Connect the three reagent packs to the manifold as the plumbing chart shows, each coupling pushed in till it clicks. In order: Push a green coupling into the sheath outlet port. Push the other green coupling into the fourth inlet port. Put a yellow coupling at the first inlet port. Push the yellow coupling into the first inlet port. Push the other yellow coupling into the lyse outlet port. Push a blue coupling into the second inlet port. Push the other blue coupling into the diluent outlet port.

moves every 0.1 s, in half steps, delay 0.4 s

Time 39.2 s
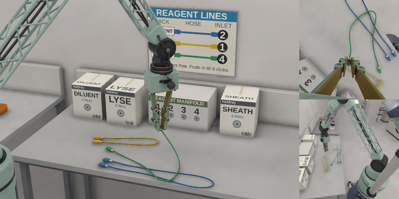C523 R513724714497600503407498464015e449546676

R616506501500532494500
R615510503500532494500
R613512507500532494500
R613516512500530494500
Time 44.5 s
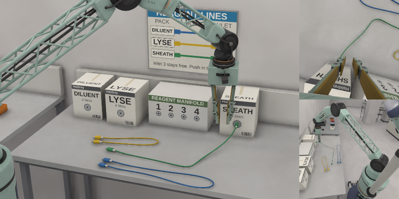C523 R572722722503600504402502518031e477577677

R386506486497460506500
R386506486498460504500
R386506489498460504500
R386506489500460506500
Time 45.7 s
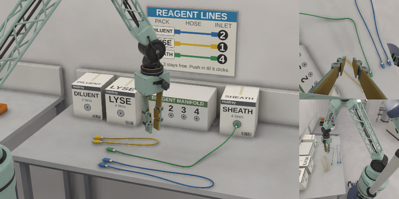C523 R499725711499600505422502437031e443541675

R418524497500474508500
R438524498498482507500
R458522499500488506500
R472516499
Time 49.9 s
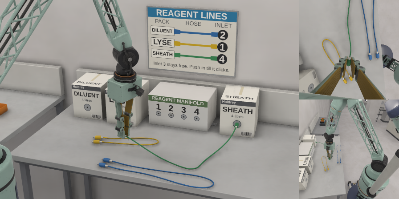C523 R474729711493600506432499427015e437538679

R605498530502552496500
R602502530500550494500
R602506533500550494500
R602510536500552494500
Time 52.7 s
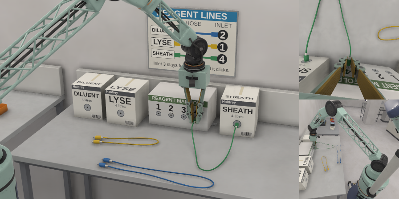C523 R548733747503600507406500534015e467575693

R504500510
R500500503
R499500499
hold
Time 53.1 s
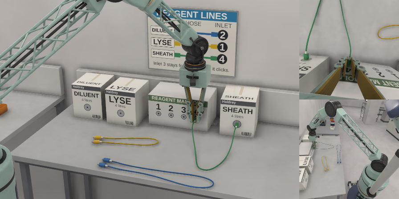C523 R549733749502600507406500534015e467576694

R499498499
hold
hold
R497500500500500500515
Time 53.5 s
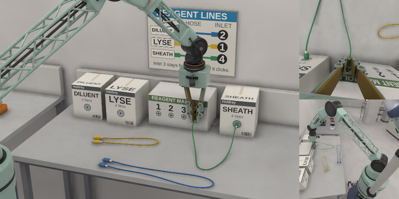C523 R549733749503600508406500535015e467575694

hold
hold
hold
hold
hold
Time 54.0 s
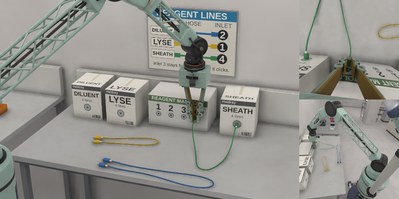C523 R549733749503600508406500535015e467575694

R500496497
R500488497
R495478491
R484466482
R464460470500494500500
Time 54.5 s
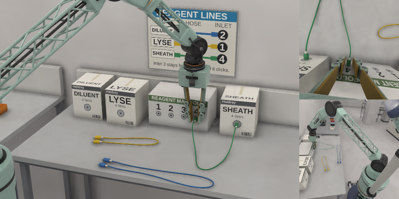C523 R548733748503600508406500535031e467575694

R442460464500488500500
R422470466499476501500
R408482471499462501500
R397492478498452504500
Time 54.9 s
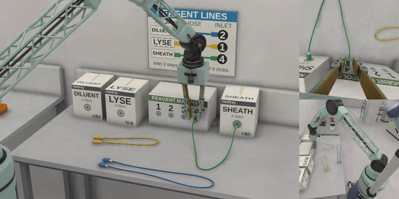C523 R546727746503600508406501534031e465571692

R393496485498446504500
R393500491496442504500
R390504493496440504500
R393506496497440506500
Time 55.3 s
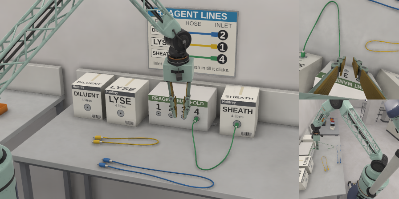C523 R529722739503600509401502513031e455557687

R393508496498440504500
R392508499498440504500
R392510499498440504500
R394510501498440504500
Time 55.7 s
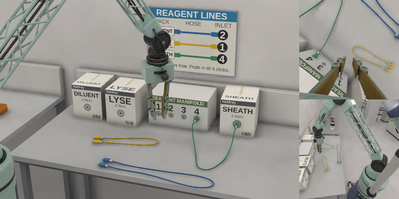C523 R505722737500600508405502470031e445548686

R391514501497440506500
R392514502497440506500
R397518504500442506500
R401522502500444506500
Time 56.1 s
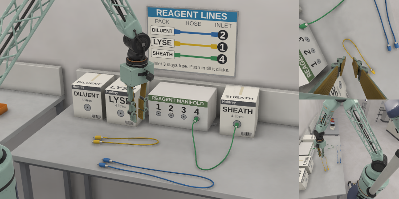C523 R480724736496600506431502428031e433541689

R409526503498450504500
R425526504498460504500
R442526502498472504500
R463522502501484504500
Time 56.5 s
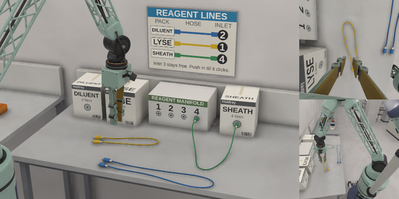C523 R458728736494600503468501405031e424539695

R479516501
R492508500
R499504501
hold
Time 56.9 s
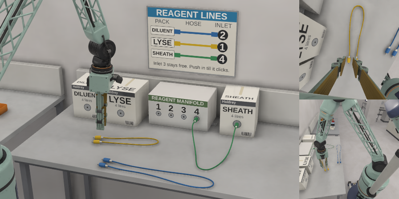C523 R445733737493600501489500401031e420540700

hold
hold
R500508500500498500500
R501518501500496500500
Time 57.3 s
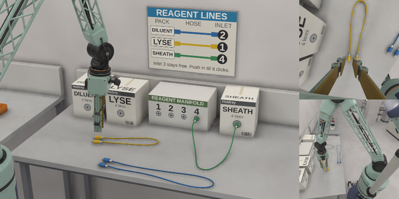C523 R443734737492600501490500400031e421541702

R501532501500494500500
R500540500500494500500
R500538500
R501532501
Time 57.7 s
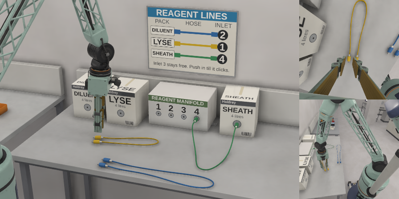C523 R444736737491600501492500400031e422542703

R500520500
R500512500
hold
R500502500
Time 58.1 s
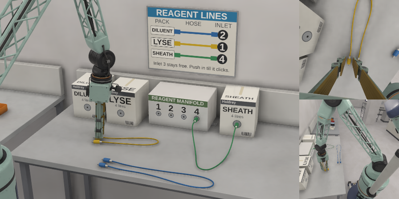C523 R444743737491600501495500400031e425547707

hold
R500500500500500500469
hold
hold
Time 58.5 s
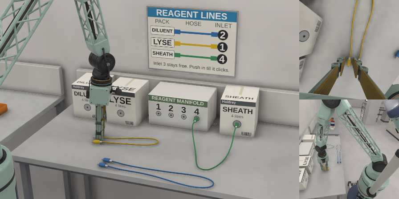C523 R444746737491600501494500400031e427549709

hold
hold
hold
hold
hold
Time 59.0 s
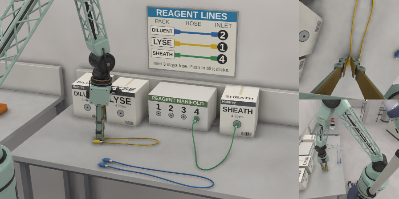C523 R444746737491600501494500400016e427549709

R500492500
R500484500500502500500
R506468500500510500500
R514456500500520500500
R524444499499532501500
R535444500499544501500
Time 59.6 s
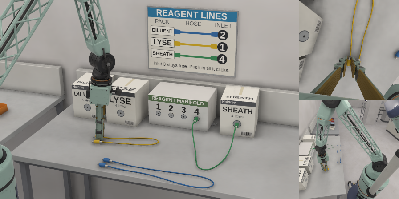C523 R444745737491600501494500400015e426548708

R545452502499552501500
R555460503500556500500
R564470504499558499500
R568478505499558499500
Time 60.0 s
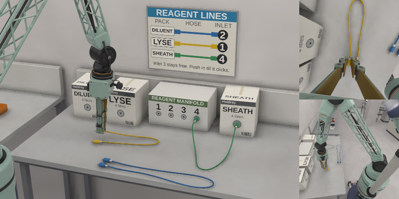C523 R447736737492600502480501402015e423543702

R570486508499558499500
R570490508500558497500
R570494511500558497500
R569498512500558497500
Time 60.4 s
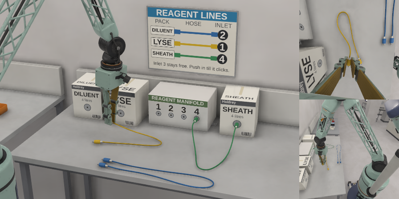C523 R458727738492600505442500418015e424539694

R569504515500558497500
R569508518500558497500
R567512522500558497500
R566516526499558496500
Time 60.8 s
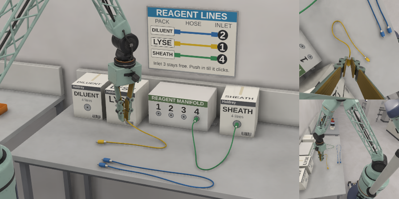C523 R473724740495600507413499451015e430540692

R560518532500554494500
R554522537502548496500
R545520540502538496500
R538520541502524496500
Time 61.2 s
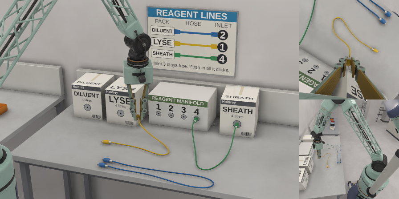C523 R488726743497600508400498493015e437546693

R524516538502512496500
R516512532
R508506520
R505502512501500499500
